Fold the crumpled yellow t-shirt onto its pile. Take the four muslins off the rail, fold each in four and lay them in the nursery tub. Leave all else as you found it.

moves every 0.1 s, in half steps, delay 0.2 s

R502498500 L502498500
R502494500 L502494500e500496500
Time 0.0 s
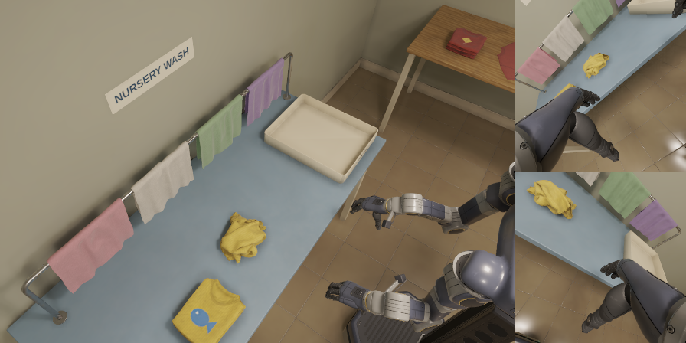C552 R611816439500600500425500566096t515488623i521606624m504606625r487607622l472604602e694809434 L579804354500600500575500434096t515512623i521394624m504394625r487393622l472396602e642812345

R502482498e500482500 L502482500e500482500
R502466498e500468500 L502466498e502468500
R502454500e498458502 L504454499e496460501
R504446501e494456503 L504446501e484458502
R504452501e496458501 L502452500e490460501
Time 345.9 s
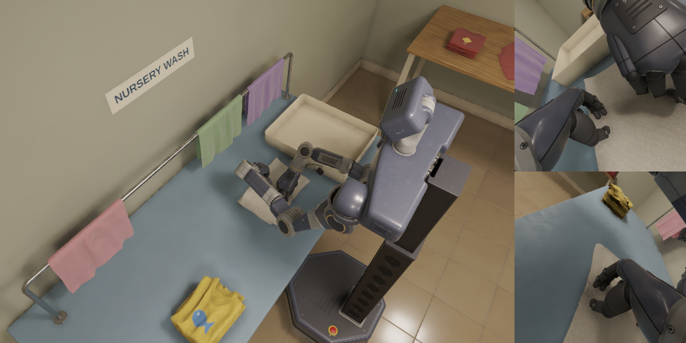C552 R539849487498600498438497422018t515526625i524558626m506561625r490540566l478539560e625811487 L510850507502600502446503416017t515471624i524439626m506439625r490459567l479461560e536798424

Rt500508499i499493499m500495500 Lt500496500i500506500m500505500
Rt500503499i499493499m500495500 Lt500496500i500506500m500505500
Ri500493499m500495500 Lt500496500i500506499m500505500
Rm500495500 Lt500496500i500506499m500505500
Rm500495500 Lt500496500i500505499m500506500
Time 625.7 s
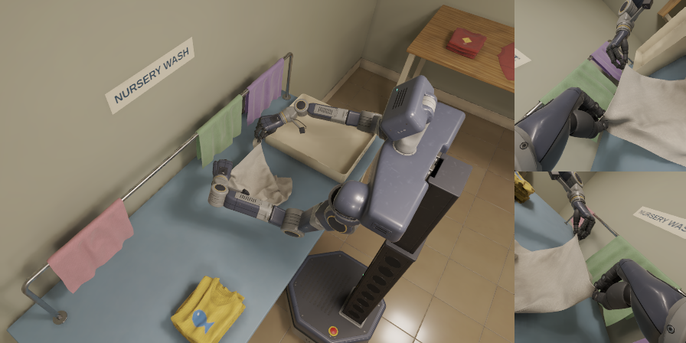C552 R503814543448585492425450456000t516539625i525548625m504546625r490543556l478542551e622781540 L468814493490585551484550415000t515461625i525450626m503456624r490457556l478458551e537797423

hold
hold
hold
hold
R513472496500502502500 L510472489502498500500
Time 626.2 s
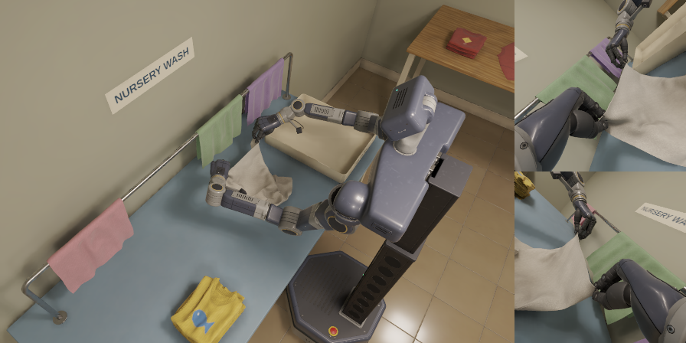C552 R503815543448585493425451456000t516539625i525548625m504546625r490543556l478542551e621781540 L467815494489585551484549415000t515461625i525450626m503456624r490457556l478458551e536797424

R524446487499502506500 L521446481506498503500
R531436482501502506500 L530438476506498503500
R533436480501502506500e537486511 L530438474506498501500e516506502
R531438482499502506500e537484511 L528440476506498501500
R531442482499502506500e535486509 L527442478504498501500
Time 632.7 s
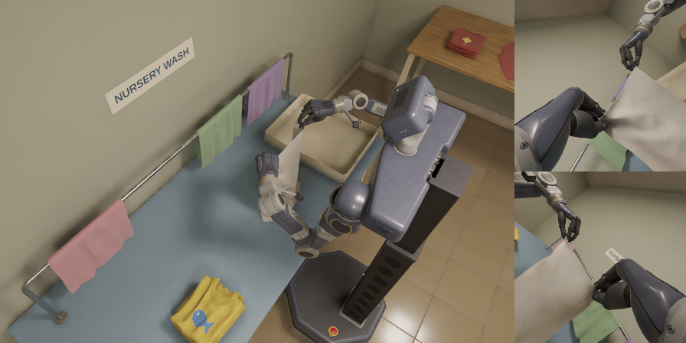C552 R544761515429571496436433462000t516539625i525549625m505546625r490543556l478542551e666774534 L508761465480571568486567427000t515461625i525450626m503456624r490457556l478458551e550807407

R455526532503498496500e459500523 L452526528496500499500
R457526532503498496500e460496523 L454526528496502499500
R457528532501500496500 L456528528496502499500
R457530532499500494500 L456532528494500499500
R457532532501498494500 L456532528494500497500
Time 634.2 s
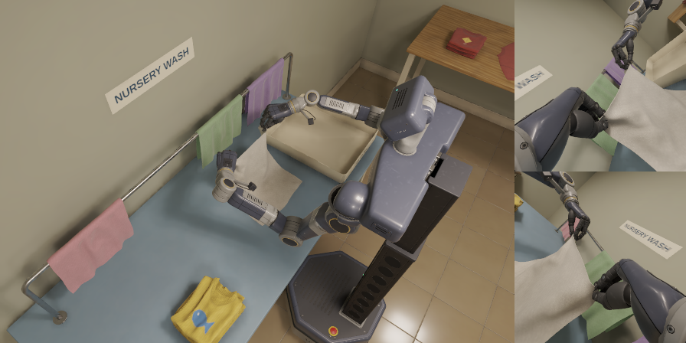C552 R509794540442581493428444459000t516539625i525549625m504546625r490543556l478542551e631778543 L473794489487581557485555418000t515461625i525450626m503456624r490457556l478458551e536800415

R477550519501498494500 L474550515494502499500
R479552517503498494500 L476552511494502499500
R482554516503498494500 L479554509494502499500
R484552512501498494500 L481550507494502501500
R493530509501498496500 L488530502
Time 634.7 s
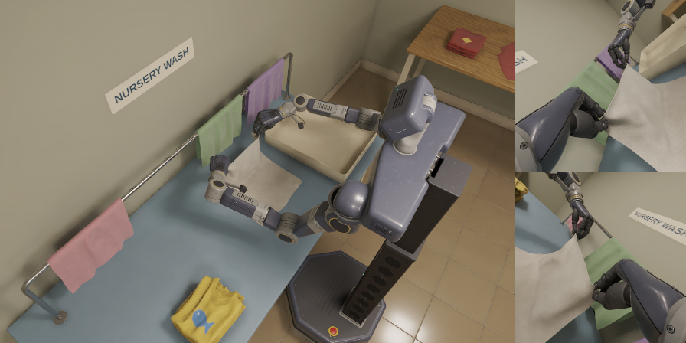C552 R502809544447584493426449457000t516539625i525549625m504546625r490543556l478542551e621780541 L466809494489584553484551415000t515461625i525450626m503456624r490457556l478458551e533797417

L496508497
R504494503
L501494496500500500500
hold
L496494497
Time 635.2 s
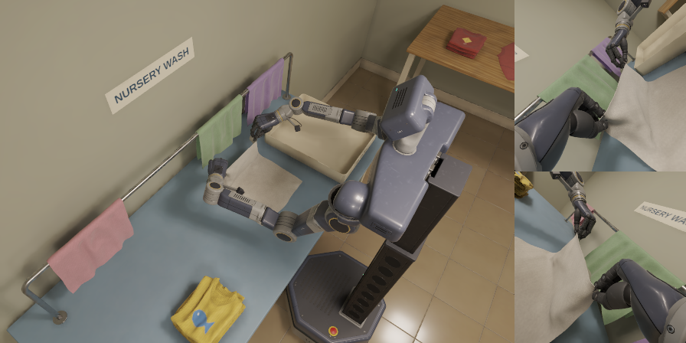C552 R501814545448585492425451456000t516539625i525549625m504546625r490543556l478542551e619781540 L465814495489585551483550415000t515461625i525450626m503456624r490457556l478458551e532797417

hold
hold
hold
hold
R522494485e522502503 L519494478
R543494468498498500500e544510500 L537496463500502498500
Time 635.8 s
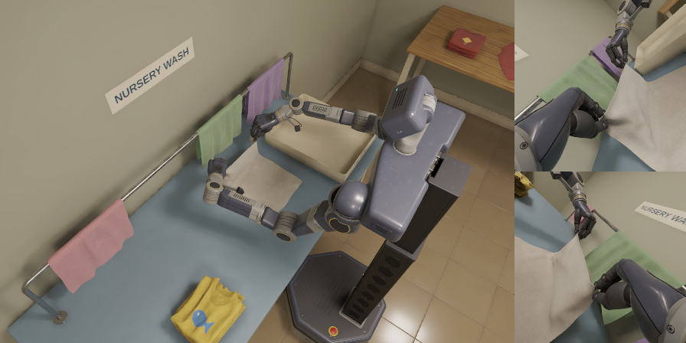C552 R501814545448585492425451456000t516539625i525549625m504546625r490543556l478542551e619781540 L465814495490585551483549415000t515461625i525450626m503456624r490457556l478458551e532796418

R554496461e549516493 L546498456
R554498463498496500500e546514490 L546498458498502498500
R549500464496496497500 L544502460499504496500
R547502464 L542504459
R547506466498496498500 L540506459499504496500
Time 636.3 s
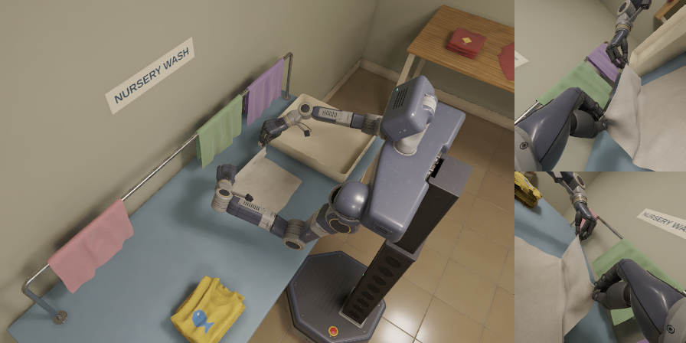C552 R513815535449585489426450455000t516539625i525549625m504546625r490543556l478542551e632785537 L477815485492586551483549415000t515461625i525450626m503456624r490457556l478458551e541803412

R549508466498496498500 L540508459
R549512466498496498500e539512481 L540514461498504498500
R547518466498496498500e537510479 L542520461498504498500
R545524466498496498500e534514474 L540524461498504498500
R545528468499496496500 L537528463498504498500
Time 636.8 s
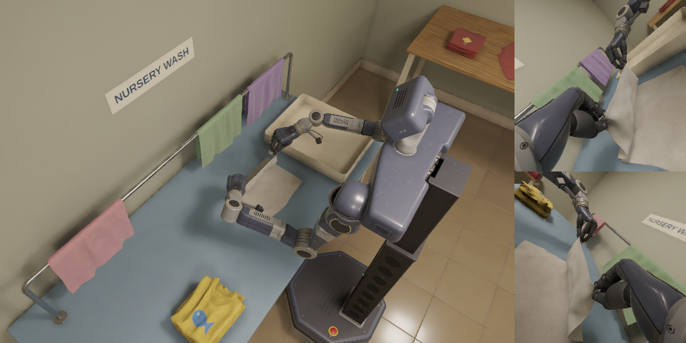C552 R525819525451586486426450454000t516539625i525549625m504546625r490543556l478542551e644789531 L489819475496586550481549415000t515461625i525450626m503456624r490457556l478458551e552808405

R545530470499496496500 L537530463498504498500
R545530470498494498500 L537530463498504498500
R544532472498494498500 L537532465498506498500
R542534472501496496500e528506474 L535532466498506498500
R542536474501496496500 L535536468498506498500
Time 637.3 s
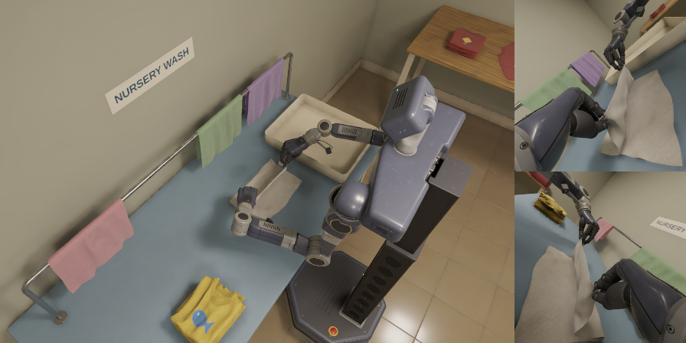C552 R537828516453587483427451452000t516539625i525549625m504546625r490543556l478542551e653795521 L500828466500587549479548415000t515461625i525450626m503456624r490457556l478458551e562810400

R542538475501494496500 L532538470496504499500
R538540477 L530542472496504499500
R535544481500496498500 L528544474
R530550486 L523548477
R526550487 L519548480
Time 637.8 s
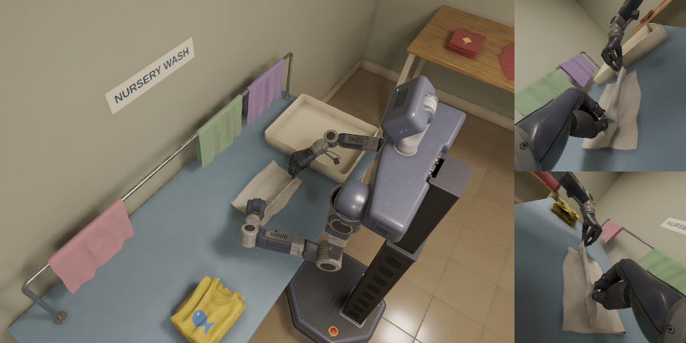C552 R547840508455587481428452449000t516539625i525549625m504546625r490543556l478542551e659797512 L509840459502588548476547415000t515461625i525449626m503456624r490457556l478458551e571810396

R517530494 L510528487
L501508494
R505500505
L498496498500502500500
hold
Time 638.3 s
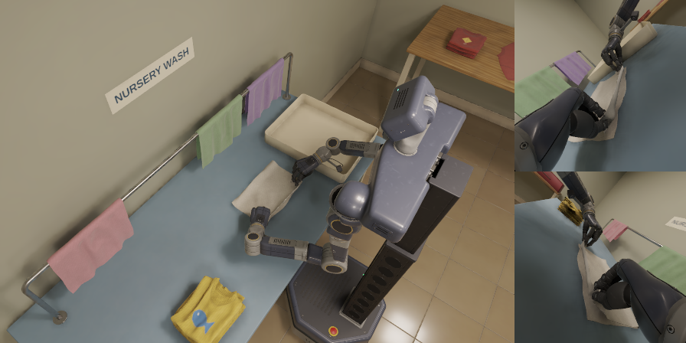C552 R550847506456588481428452449000t516540625i525549625m504546625r490543556l478542551e660798508 L512847457503588548476547415000t515461625i525449626m503456624r490457556l478458551e574810394

hold
hold
R505498505t501519493i496490496 L497496494i496510496
R507496505t500509496i498499499m501502498r500499502l500499501 Lt501491496i498502499m503498499r500501502l500500501
R507496507t499492499i500512501m502517501r500499504l501498505 L497494494t500508499i500487501m503482501r500502506l500501503
R507496507t498482499i500521500m501520500r500498508l500499505 L497494494t499519500i500482500m501477501r500501506l501502504
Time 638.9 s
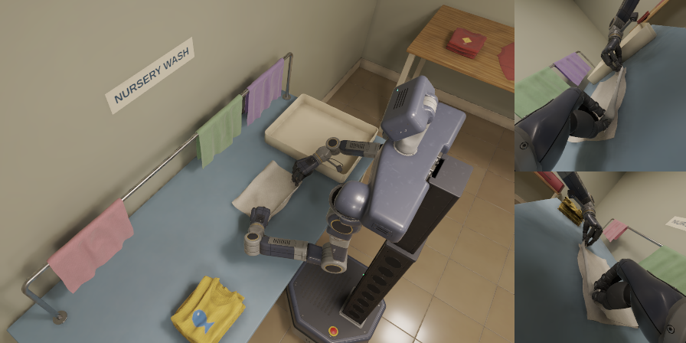C552 R550846506456588481428453449000t517540625i525550626m505547625r490542556l478541551e661798508 L512847457503588548476547415000t516460624i525447627m504454624r490457556l478458551e574810394

R507496505t498480500i499522499m501524501l500499504 L497494494t499522501i500481499m501476501r500501504l501502506
R506496501t499487500i499514499m500514500r500500504 L499496494t499513500i499488498m501486500r500500502
Rm500506500r500500502l500500502 Li499496499m501494500r500500502l500501504
R502498498t500499500r500500502 Lr500500502l500500502
Rl501500502 Lr500500502l500500501
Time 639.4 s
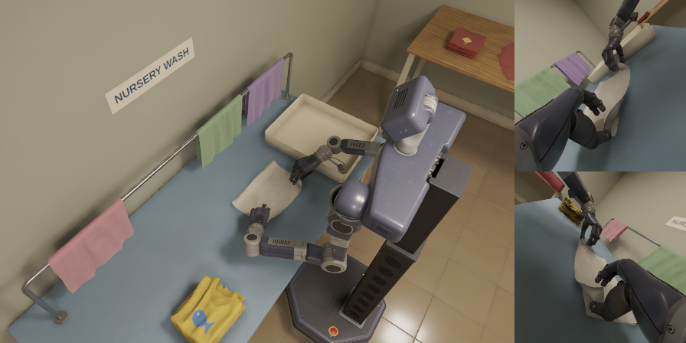C552 R551846507456588481428453449038t515520624i524573625m506574625r490541564l478540557e661798508 L511846456503588548476547415038t515480624i524427625m506427625r490459563l479461559e573810395

Rt500501500
Lr500501501
hold
R500498500 Lr500501501
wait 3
R512488504e513484522 L502488488
R519478507e524470534 L499478480
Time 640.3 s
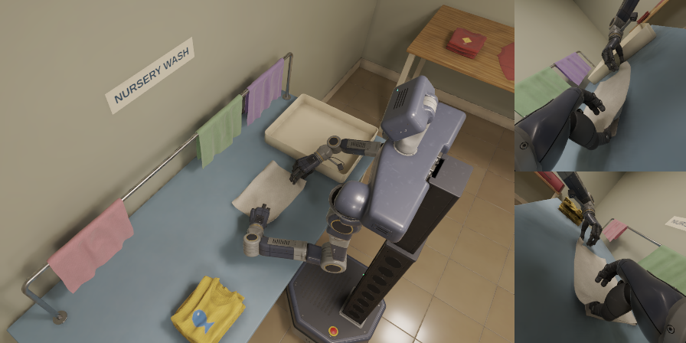C552 R551846507456588481428453449038t515521624i524573625m506573625r490541566l479540559e661798508 L511846456503588548476547415038t515480624i524427625m506426625r490460566l479461560e573810395

R521474509e523474525 L499474478m500501500
R517472508500500498500e516482514 L497472479498500500500
R513470508501500494500e512482518 L496470483494498499500
R509470507503500490500e510476528 L495470489490498499500
R507470507504500488500e507472533 L495470491488500500500
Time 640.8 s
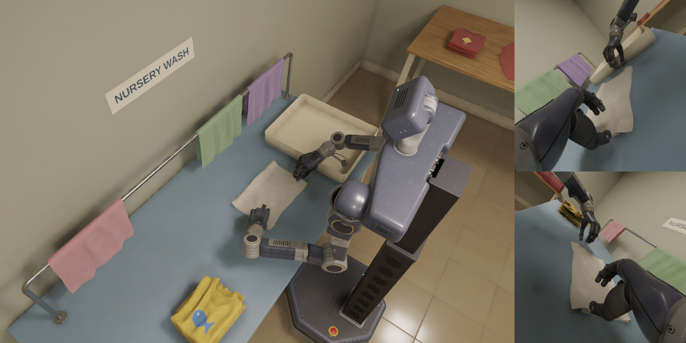C552 R555840510457588481427454449038t515521624i524573625m506573625r490541566l479540559e667791515 L510840451503588547476546414038t515480624i524427625m506427625r490460566l479461560e573810395

R507468507504502488500e505470535 L497466492488500500500
R505466505503502490500 L497466492488500500500
R504466503503500490500 L499468494488500498500
R502478500503500494500 L499480496
hold
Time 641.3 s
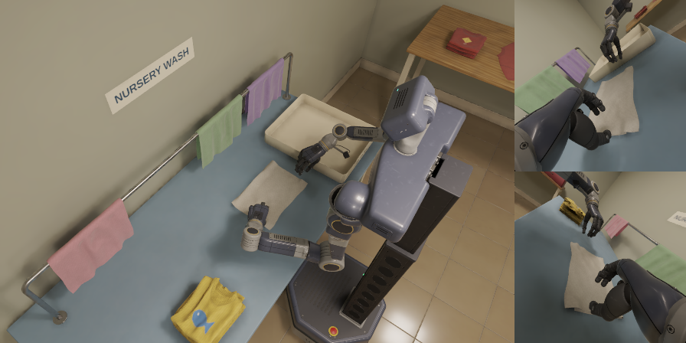C552 R557831512466593485423463448037t515521624i524573625m506573625r490541566l479540559e668783524 L509831448503593536477536410038t515480624i524427625m506427625r490460566l479461560e570810396

hold
L502498498
R497498495500502498500t500495500i500504500m500504500 L500498498t500504500i500495500m500495500
R471494488501506494500t500493500i500507500m500507500 L493498491500498500500t500509500i500490500m500490500
R444488480501510492500 L482496481500496498500
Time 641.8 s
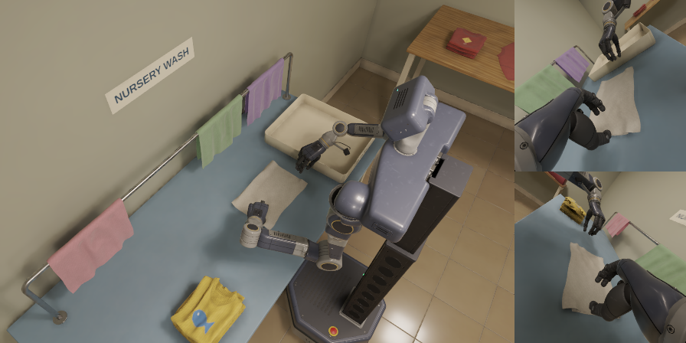C552 R557829512469594486421466448039t515520624i524574625m506574625r490541566l479540559e668782525 L509829448503594535477534409040t515481624i524426625m506426625r490460566l479461560e569810397

R431486474503514492500 L479496479500496498500
R429488472503516492500 L478496481500494498500
R429488470501514492500 L480498481498494498500
R431490470501514492500 L480496481498496498500
R433492473503516490500 L478496483500496498500
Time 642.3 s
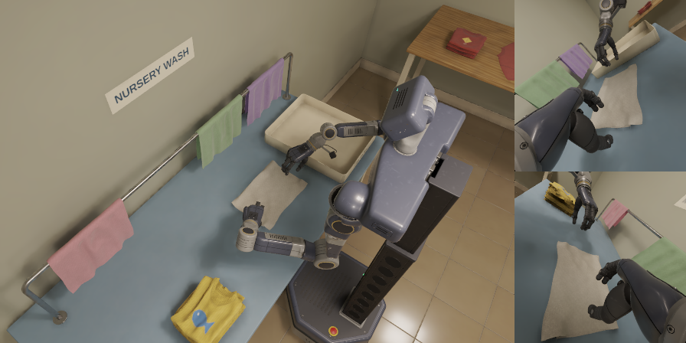C552 R539827506475596490413474458051t515514624i524580625m506580625r490541566l479540559e650782536 L503829444503594534482534408057t515489624i524417625m506417625r490460566l479461560e566810398

R433496473503516490500e415516502 L480498485500496498500
R433498471501514492500 L480498485500496498500
R435498473501514492500 L480498485498494498500
R435498471503516492500 L480498487498494498500
R435500471503514490500 L482498487499494496500
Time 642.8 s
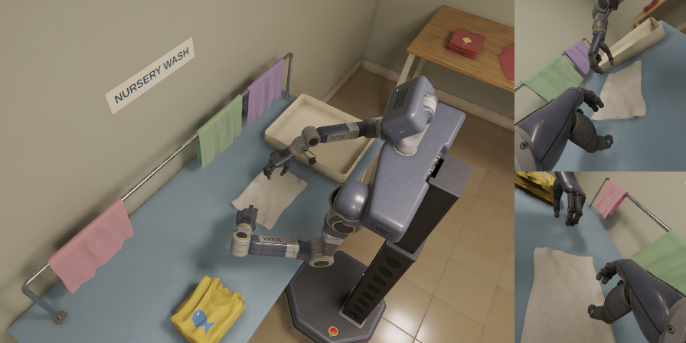C552 R520826498484598494406483470051t515514624i524580625m506580625r490541566l479540559e626786536 L497828439504594534487534407057t515489624i524417625m506417625r490460566l479461560e560810400

R430504468503512490500 L480500487497494494500
R424508465503512490500e400480482 L475500489495492493500
R422514463501512490500e399474474 L475500489495490491500
R420520463501512490500e402474464 L475500489495490491500
R424526463503512490500e407474455 L477500491495492491500
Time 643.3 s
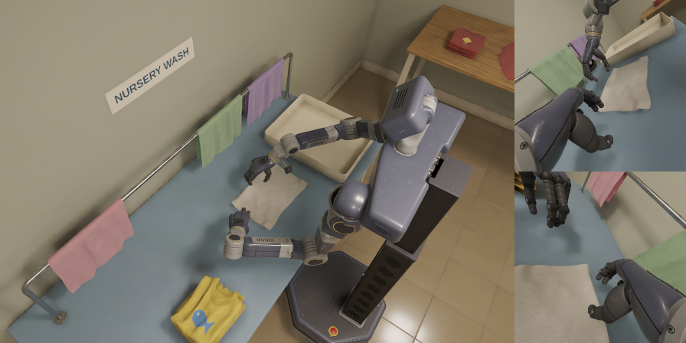C552 R500828489494600498402494481051t515514624i524580625m506580625r490541566l479540559e599783531 L491829436508595531496532405057t515489624i524417625m506417625r490460566l479461560e554809401

R430528466503510492500 L477502491495492491500
R441528472501510492500 L478500495495492491500
R454530480501512492500 L482502498495492491500
R471530488503510492500 L488502502495492493500
R487532494503506494500 L491502505495492493500
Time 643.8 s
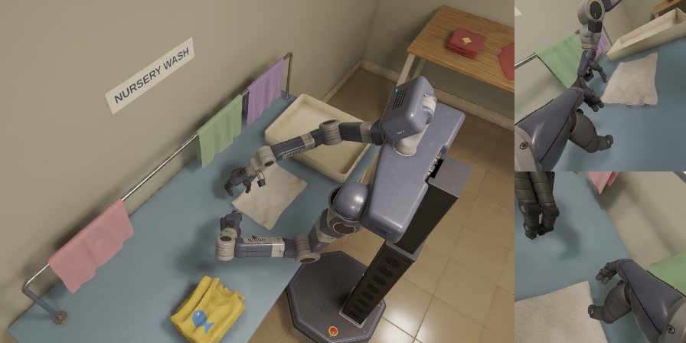C552 R482836481504600499400504492051t515514624i524580625m506580625r490541566l479540559e578777516 L484829434514595528506528404057t515489624i524417625m506417625r490460566l479461560e548807402

R498532500500504498500 L493500507497494494500
R502534502 L495502507499496496500
R504536503 L495504505499496496500
R504536501 L495504505499498496500
R502522500
